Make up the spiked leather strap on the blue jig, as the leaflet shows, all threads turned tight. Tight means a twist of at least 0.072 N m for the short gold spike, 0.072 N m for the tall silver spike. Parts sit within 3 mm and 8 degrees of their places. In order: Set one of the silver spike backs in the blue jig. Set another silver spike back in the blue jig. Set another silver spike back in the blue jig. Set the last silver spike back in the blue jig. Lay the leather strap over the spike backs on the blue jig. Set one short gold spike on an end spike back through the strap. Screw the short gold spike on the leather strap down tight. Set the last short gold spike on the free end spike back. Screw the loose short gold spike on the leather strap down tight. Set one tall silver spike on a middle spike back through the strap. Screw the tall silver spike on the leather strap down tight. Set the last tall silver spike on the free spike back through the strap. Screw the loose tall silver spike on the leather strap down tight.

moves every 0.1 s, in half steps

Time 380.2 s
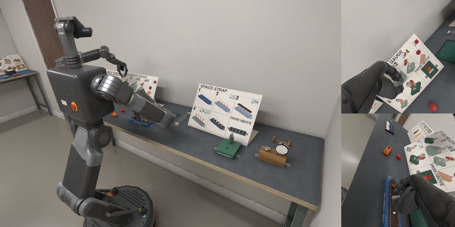C528 R430664561502600500447501585022t515528624i524565625m507565625r490540566l479539559e486627478 L402602621501600500422501437006t514466624i524446625m506443625r490457556l478458551e305568596

R502496498501386504500
R504496499501386504500
R502496500500386502500
R500496500500386502500
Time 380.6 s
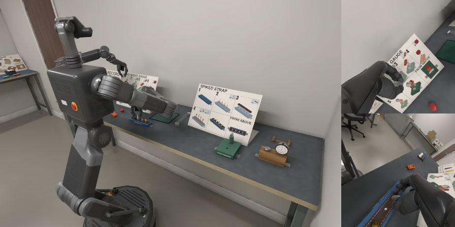C528 R431664562501600501403501525022t515528624i524565625m507565625r490540566l479539559e490617488 L402602621501600500422501437006t514466624i524446625m506443625r490457556l478458551e305568596

R500496498500384502500
R500498498498386500500
R500498498500386500500
R500498498500384498500
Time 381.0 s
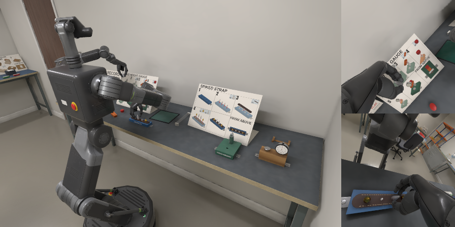C528 R430664562499600501413500451022t515528624i524565625m507565625r490540566l479539559e482612505 L402602622501600500422501437006t514466624i524446625m506443625r490457556l478458551e305568596

R502496498500386498500e439460585
R502496498500384498500
R502498498500388498500e441458568
R500498498500386498500
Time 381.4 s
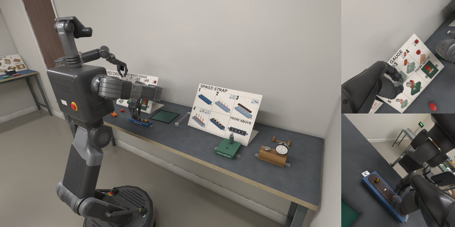C528 R430664562499600501471500404022t515528624i524565625m507565625r490540566l479539559e471605519 L402602622501600500422501437006t514466624i524446625m506443625r490457556l478458551e305567596

R502498498500386498500
R500498498500390498500
R502500498500414498500
R500504498500440498500
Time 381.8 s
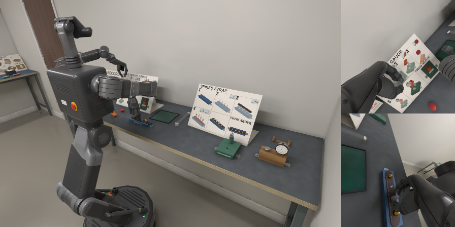C528 R431664562500600500536500407022t515528624i524565625m507565625r490540566l479539559e464600525 L402602621501600500422501437006t514466624i524446625m506443625r490457556l478458551e305567596

R502510498500462500500
R500512498500474500500
R500508498500486500500e493494506
hold
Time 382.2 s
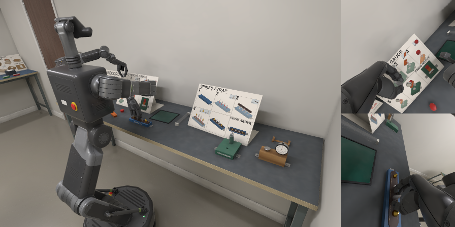C528 R430666562500600500551500414022t515528624i524565625m507565625r490540566l479539559e462599526 L402602621501600500422501437006t514466624i524446625m506443625r490457556l478458551e305567596

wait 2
R502498498
Rt500504500i500495500m500495500
hold
Rt500504500i500495500m500495500
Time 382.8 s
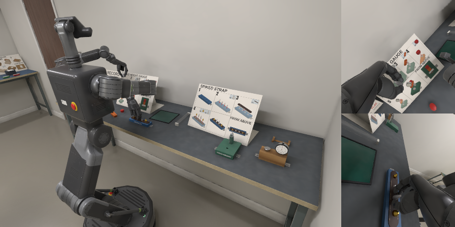C528 R431666562500600500551500414015t515531624i524561625m507561625r490540566l479539559e462598526 L402602621501600500422501437006t514466624i524446625m506443625r490457556l478458551e305567596

Rt500504500i500495500m500495500
Ri500495500m500495500
Rt500499500i499494500m500495500
Ri499494500m500500499
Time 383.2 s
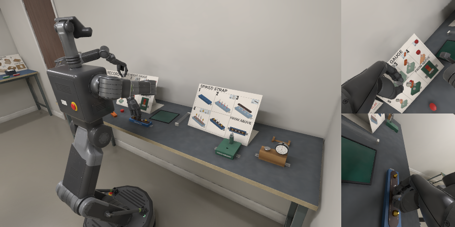C528 R431666562500600500550500414009t515533625i524556626m507557626r490540566l479539559e462598526 L402602621501600500422501437006t514466624i524446625m506443625r490457556l478458551e305567596

Rt500504499i499499499m500498499
Rt501510497i499498498m499497498r500500498l500500498
Rt501510498r500500497
R500500498502508500500l501500497
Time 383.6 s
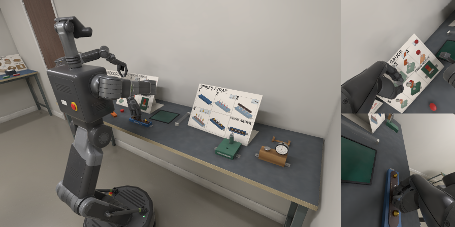C528 R431666562500600500550500414008t515534624i524556625m506557625r490540564l479539558e462598526 L402602621501600500422501437006t514466624i524446625m506443625r490457556l478458551e305567596

R499500496502520500500t500507498m500496498r500500497
R501500496500540500500t500506498r500500497l501501498
R501500496500562500500r500500497l500500498
R501502496500584500500
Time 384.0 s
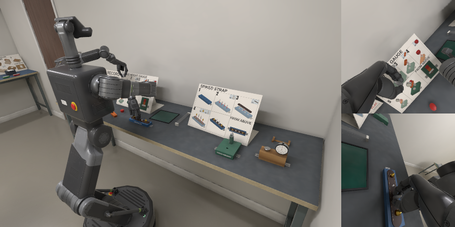C528 R431666562500600500529500404008t515534624i524556625m506557625r490540561l479540555e463601525 L402602621501600500422501437006t514466624i524446625m506443625r490457556l478458551e305567596

R501502496500602502500t500507498m500496499r500501498l500500498e530510479
R501500496500614502500t501508498i499496499r500501498l500501498
R501500496500620502500t501510498m500495499r500501498e560512456
R499500496500620502500m500494498r499501498l500501498
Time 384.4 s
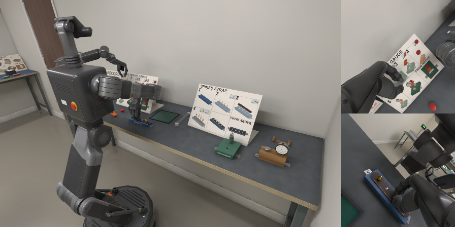C528 R431666562500600500457500410007t515534624i523555625m506557626r490541558l479540553e471603519 L402602621501600500422501437006t514466624i524446625m506443625r490457556l478458551e305567596

R499500496500618502500t501510497
R499500496500620502500r500501498 Lm500504498
R499500496500620500500m499494497l500501499
R499500496500620500500
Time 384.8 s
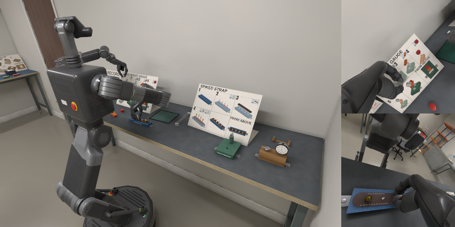C528 R430666562500600500406500467007t515534624i523555625m507557626r490542556l478541551e484609504 L402602621501600500422501437006t514466624i524446625m506443625r490457556l478458551e305567596

R500500498502620500500
R500500498502618502500
R497500497502616502500e515546411
R497500497502614502500e483578412
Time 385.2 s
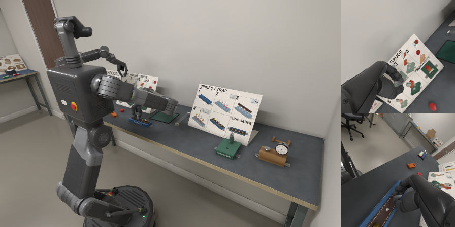C528 R430666562500600499410501544007t515534624i523555625m506557625r490542556l478542551e492615487 L402601621501600500422501437006t514466624i524446625m506443625r490457556l478458551e305567596

R499500496502614500500e461588425
R500500498502614500500
R500500498502616500500
R500500498502618500500
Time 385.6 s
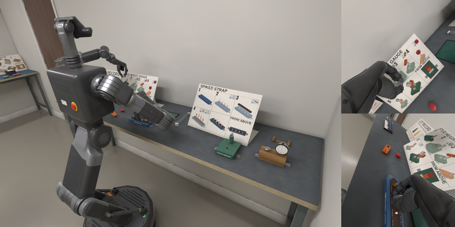C528 R430667562499600499466500594007t515535624i523555625m506557625r490542556l478542551e484630476 L402602621501600500422501437006t514466624i524446625m506443625r490457556l478458551e305568596

R500500498502620498500
R500500498502622498500
R500500498500622498500e391550542
R502500498500614498500
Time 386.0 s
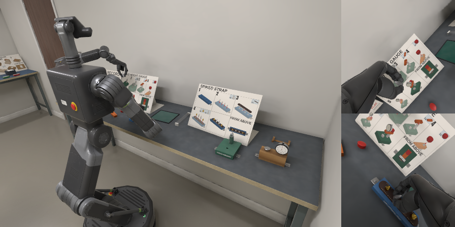C528 R430667562499600500544500590007t515535624i523555625m506557625r490542556l478542551e464643478 L402602621501600500422501437006t514466624i524446625m506443625r490457556l478458551e305568596

R502498498500594498500
R500498498500568498500
R500500498500538498500t500509498r499501500e464502522
hold
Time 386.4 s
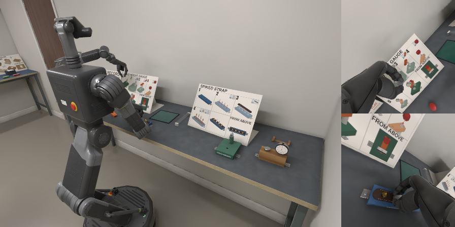C528 R430667562500600501581500558007t515534624i523555625m506557625r490542556l478542551e451646484 L402602621501600500422501437006t514466624i524446625m506443625r490457556l478458551e305567596

hold
hold
Rt500508497m500495498
Rt500503499i500499499m500498499
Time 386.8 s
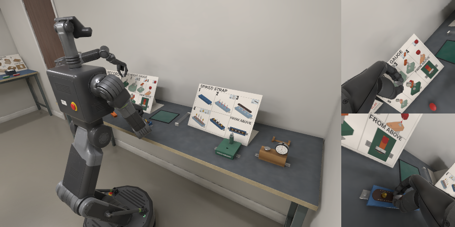C528 R430667562500600501582500557007t515534624i523555625m506557625r490543556l478542551e451645485 L402602621501600500422501437006t514466624i524446625m506443625r490457556l478458551e305567596

R502498498500496500500t500499500i500501500m500501500
R502498498500494500500t500499500
R501490496500490500500t500498500i500502500m500502500
R499484496500484498500t500498500i500502500m500502500
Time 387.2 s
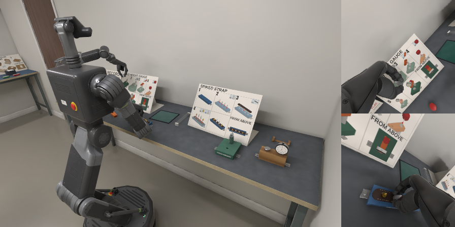C528 R430666562500600500580500560011t515532624i524557625m506559626r490543556l478542551e452645484 L402602621501600500422501437006t514466624i524446625m506443625r490457556l478458551e305567596

R500482498500472498500t500496500i500505500m500505500
R500484498500458500500t500496500i500508500m500506500r500500503l500499501
R502490498500430500500i500506500r500499504l501498505
R502496498500402500500r501496505l500499504e596470461
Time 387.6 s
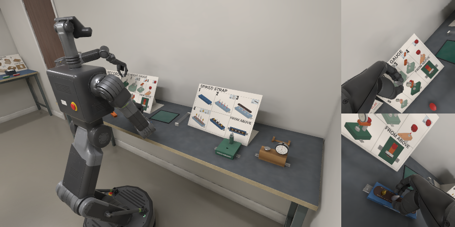C528 R430664562501600500560500580021t515528624i524564625m506565625r490543559l478541553e459643482 L402602621501600500422501437006t514466624i524446625m506443625r490457556l478458551e305567596

R502498498500384500500r500498505l501499506
R501498496500382502500r500500504
R499496496500382502500r500501503l501499503
R499496496500382502500r500500502
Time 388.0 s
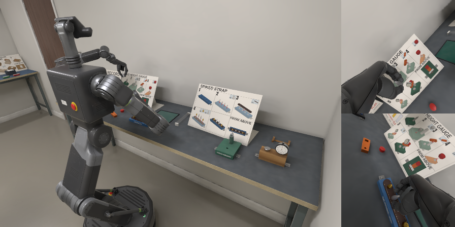C528 R430664562501600499486501599022t515528624i524565625m506565625r490541564l479539558e479633476 L402601621501600500422501437006t514466624i524446625m506443625r490457556l478458551e305567596

R502496498500382502500l500500501
R502498500501384504500r500500501l500500501
R502496500501388504500r500500501
R502496500500388502500
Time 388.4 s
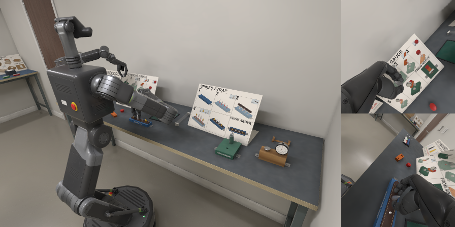C528 R430664561501600500421501561022t515528624i524565625m506565625r490540566l479539560e490620482 L402602621501600500422501437006t514466624i524446625m506443625r490457556l478458551e305567596

R502496498500384502500
R500498498500380502500
R500496498500378502500
R500496498498380500500
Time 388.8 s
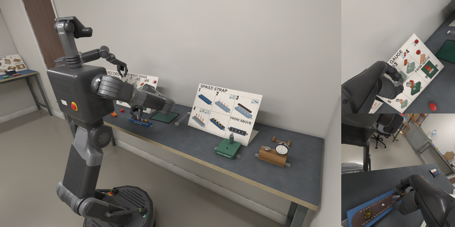C528 R431664562500600501401500488022t515528624i524565625m506565625r490540566l479539560e486614498 L402602621501600500422501437006t514466624i524446625m506443625r490457556l478458551e305567596

R500496498498380500500
R500498498500380498500
R500498498500378498500e440444589
R502498498500378498500e445426584
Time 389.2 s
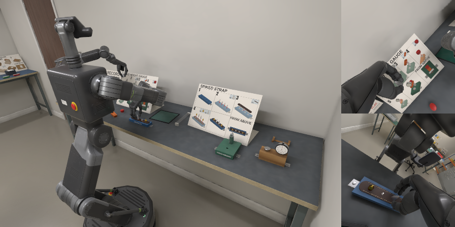C528 R430664562499600501440500420022t515528624i524565625m506565625r490540566l479539560e474607515 L402602622501600500422501437006t514466624i524446625m506443625r490457556l478458551e305567596

R504496499500378498500
R502496500500382498500
R500500498500404498500
R499504496500432498500
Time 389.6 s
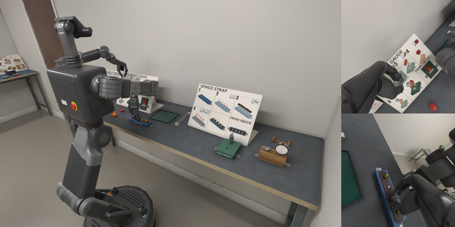C528 R430664562499600500511500401022t515528624i524565625m506565625r490540566l479539560e465598525 L402602622501600500422501437006t514466624i524446625m506443625r490457556l478458551e305567596

R501508496500456498500
R502512498500470498500
R500510498500482500500
hold
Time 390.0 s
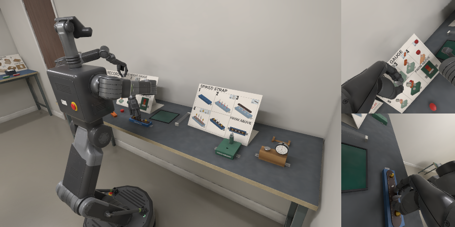C528 R431666562500600500534500406022t515528624i524565625m506565625r490540566l479539560e463598526 L402602621501600500422501437006t514466624i524446625m506443625r490457556l478458551e305567596

hold
hold
R502498498t500502500i500499500m500498500
Rt500505500i500495500m500495500
Rm500495500
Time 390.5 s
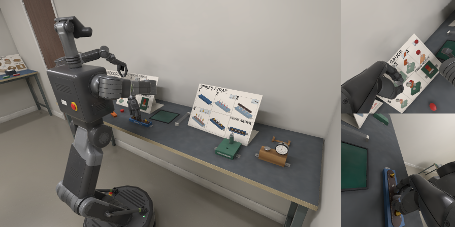C528 R431666562500600500535500406019t515530624i524564625m506563626r490540566l479539560e463598526 L402602621501600500422501437006t514466624i524446625m506443625r490457556l478458551e305567596

Rt500505500i500495500m500495500
Rt500504500i500495500m500495500
Rt500504500i500495500m500495500
Rt500499500i500495500m500494500
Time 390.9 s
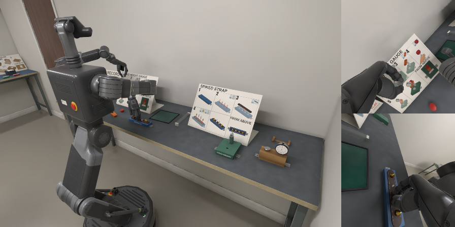C528 R431666562500600500535500406009t515533625i524557626m506558626r490540566l479539560e463598526 L402602621501600500422501437006t514466624i524446625m506443625r490457556l478458551e305567596

Rt500502499i500499499m500498499
Rt501507498i499498499m500497498r500500499l500500499
Rt501513496i499497498m500497497r500500497l500500497
Ri499496499m500496498l501500497
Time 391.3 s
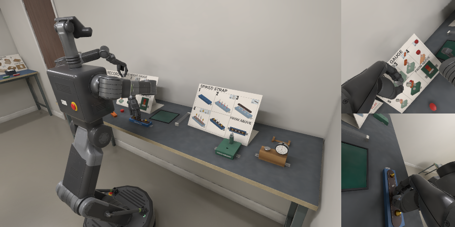C528 R431666562500600500535500406008t515534624i524556625m506557626r490540565l478539559e463598526 L402602621501600500422501437006t514466624i524446625m506443625r490457556l478458551e305567596

R499498496500510500500m500495498r500500497
R501500496500524500500r500500497l501501498
R501500496500546500500i499495498l501500498
R501500496500566500500t501510497r500500497l500500498
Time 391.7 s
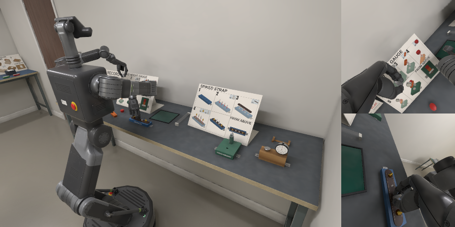C528 R431666562500600500520500402007t515535624i524556625m507557626r490540561l479540555e464599525 L402602621501600500422501437006t514466624i524446625m506443625r490457556l478458551e305567596

R501500496500586500500m499494497l500500498
R501500496502602500500r500501497l500500498e542522466
R501500496502612500500
R499500496500614502500m500495498r500501498l500501498
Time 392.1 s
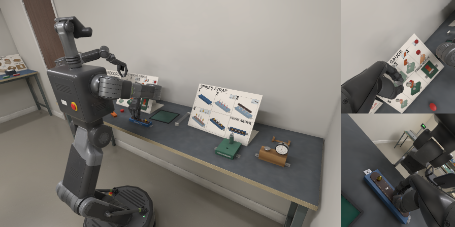C528 R431666562501600500457501410007t515535624i524556625m506556625r490541558l479540553e471604519 L402602621501600500422501437006t514466624i524446625m506443625r490457556l478458551e305567596

R499500496500614502500e565528431
R499500496500616502500
R499500496500616502500r499501499l500501499
R499500496502616502500
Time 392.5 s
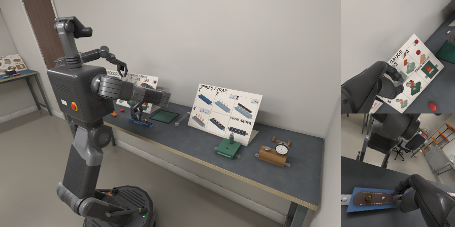C528 R431666562500600500406500465007t515535624i524556625m506557625r490541557l478541551e484609505 L402602621501600500422501437006t514466624i524446625m506443625r490457556l478458551e305567596

R499500496502614502500e554518408
R499500496502614502500
R499500496500612502500e530520422
R497500497500610502500e499556420
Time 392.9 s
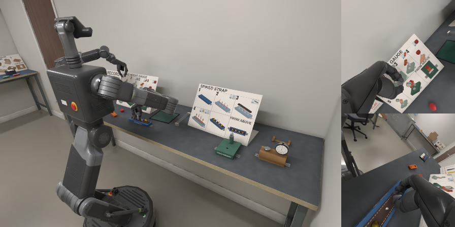C528 R430667562500600500408500540007t515535624i524556625m506557625r490542556l478541551e493613488 L402602621501600500422501437006t514466624i524446625m506443625r490457556l478458551e305568596

R497500497502610500500e476576426
R497500497502610500500
R498500498502610500500
R498500498502614500500
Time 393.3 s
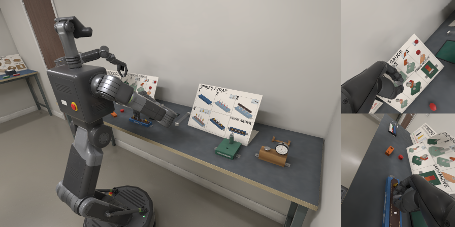C528 R430667562500600499458500591007t514535624i524556625m506557625r490542556l478541551e487626477 L402602621501600500422501437006t514466624i524446625m506443625r490457556l478458551e305567596

R500500498502614500500
R500500498502616498500
R500500500500616498500
R500500500500618498500e394546548
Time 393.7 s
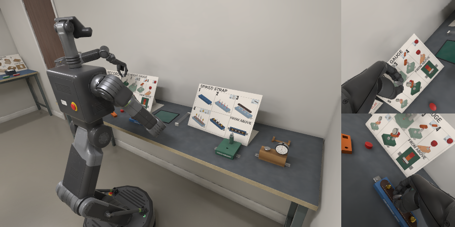C528 R430667562499600500533500594007t514535624i524556625m506557625r490542556l478541551e470640478 L402602621501600500422501437006t514466624i524446625m506443625r490457556l478458551e305568596

R500500498500604498500
R500498498500584498500
R500498498500554498500
R500500498500528498500
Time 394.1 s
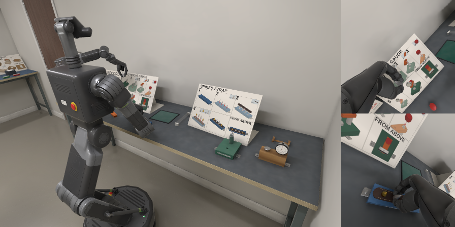C528 R430667562499600500580500561007t514535624i524556625m506557625r490542556l478541551e454644485 L402602621501600500422501437006t514466624i524446625m506443625r490457556l478458551e305568596

hold
hold
hold
Rt502507498i499497499m500496498r500501500
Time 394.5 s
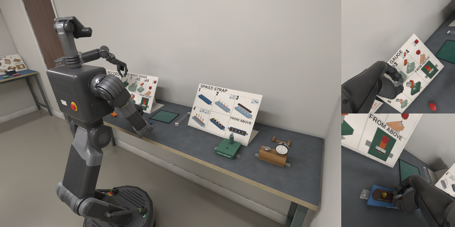C528 R430667562500600500582500557007t514535624i524556625m506557625r490542556l478541551e453644486 L402601621501600500422501437006t514466624i524446625m506443625r490457556l478458551e305567596

R500498498500496500500t500502500i500499500m500499500r500501500
Rt500499500i500501500m500501500r500499500
R502498498500496500500t500499500i500501500m500501500r500499500
R500492498500492500500t500498500i500502500m500502500
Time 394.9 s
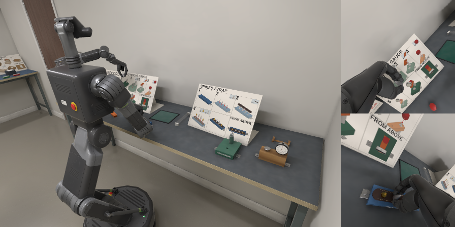C528 R430667562500600500581500559010t515533624i524557625m506558626r490542556l478541551e453644486 L402602621501600500422501437006t514466624i524446625m506443625r490457556l478458551e305567596

R500484498500484498500t500498500i500503500m500503500e521492502
R500482498502474498500t500495500i500507500m500508500r500500502l500499501
R502484498502462500500t500496500r500500504l500499503
R502492498500434500500m500504500r500499503
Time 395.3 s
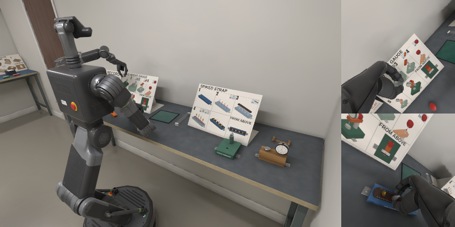C528 R430664562501600500571499571020t514529624i524564625m506565626r490541558l478541552e458643485 L402602621501600500422501437006t514466624i524446625m506443625r490457556l478458551e305567596

R502494498500406500500r500499506l501499505e592468461
R501498496500390500500
R501498496500384502500r500500504l500500503
R499498496500384502500r500500502l500500502
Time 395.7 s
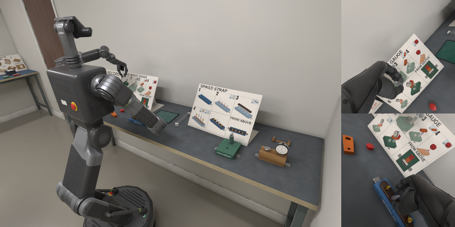C528 R430664562501600500511500599022t514528624i524565625m506566626r490540564l478540557e476635478 L402601621501600500422501437006t514466624i524446625m506443625r490457556l478458551e305567596

R500496498500384502500t501500500r500500502l500500502
R500496498500386502500
R504496499500386502500
R504496499500390502500
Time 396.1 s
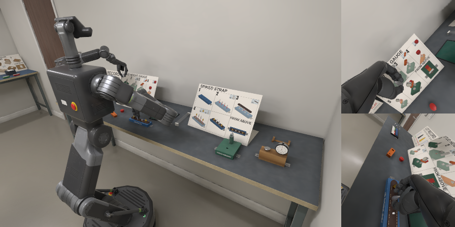C528 R430664561501600500439501579022t515528624i524565625m506566626r490540566l478540559e490621480 L402602621501600500422501437006t514466624i524446625m506443625r490457556l478458551e305567596

R504496499500390502500
R500496498500388502500
R500496498500386502500
R500496498500386502500
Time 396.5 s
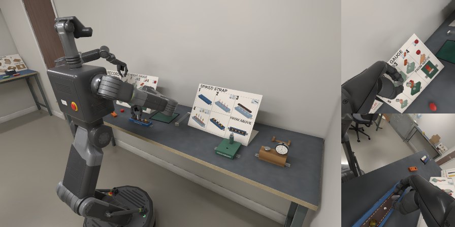C528 R431664561501600501402501517022t515528624i524565625m506566626r490540566l478540559e490614492 L402602621501600500422501437006t514466624i524446625m506443625r490457556l478458551e305567596

R500498498498384500500
R500498498498386500500
R500498498498386500500
R500496498500384500500
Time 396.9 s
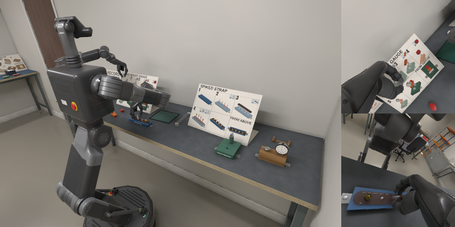C528 R431664562499600501417500444022t515528624i524565625m506566626r490540566l478540559e480609509 L402602622501600500422501437006t514466624i524446625m506443625r490457556l478458551e305567596

R500496498500384498500e437456579
R502498498500386498500
R502498498499386496500
R502498498500386498500
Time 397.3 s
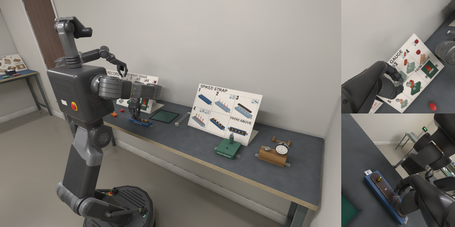C528 R430664562499600500479500402022t515528624i524565625m506566626r490540566l478540559e469602521 L402602622501600500422501437006t514466624i524446625m506443625r490457556l478458551e305568596

R500496500502390498500e461468535
R500500498500410498500
R500504498500438498500
R502510498500462498500
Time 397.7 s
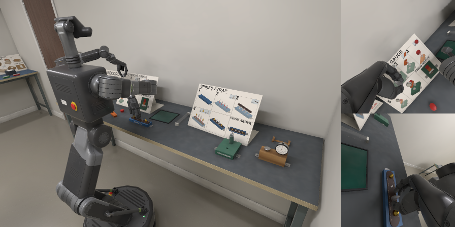C528 R430664562500600500539500408022t515528624i524565625m506566626r490540566l478540559e463598526 L402602621501600500422501437006t514466624i524446625m506443625r490457556l478458551e305567596

R502512498502474500500
R502508498500484500500
hold
hold
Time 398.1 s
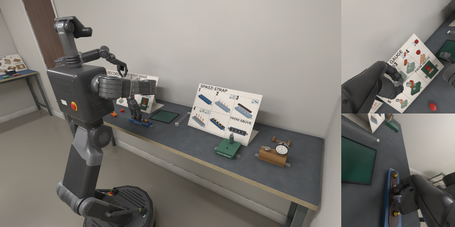C528 R431666562500600500550500414022t515528624i524565625m506566626r490540566l478540559e462598527 L402602621501600500422501437006t514466624i524446625m506443625r490457556l478458551e305567596

hold
R500498498502500500500t500505500i500495500m500494500 Lt503491497i499504498
hold
Rt500505500i500494500m500494500
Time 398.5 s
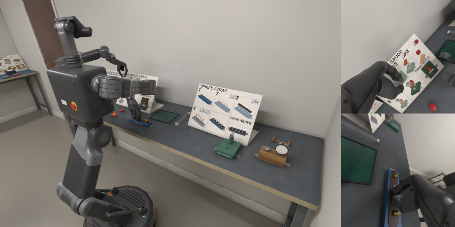C528 R431666562500600500551500414013t515532624i524561626m506561626r490540566l478540559e462598527 L402602621501600500422501437006t516465624i524445625m506443625r490457556l478458551e305567596

Rt500504500i500494500m500494500
Rt500504500i500494500m500494500 Lt501492498i499506498
Rt500499500i500494500m500498499
Rt500502499i499498499m500497498
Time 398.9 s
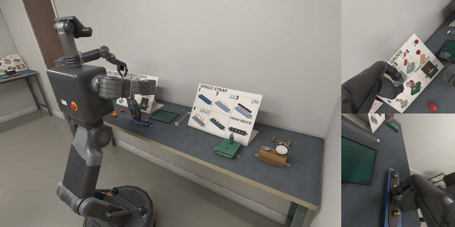C528 R431666562500600500550500414009t515532625i525555626m506557626r490540566l478540559e462598527 L402602621501600500422501437006t515466624i524445625m506443625r490457556l478458551e305567596

Rt500507498i499498499m500496498r500500499
Rt501512497i499497498m500494498r500500497l501500498
Rt501509498i499497499m500495498
R499498496500506500500r500500497l501500497
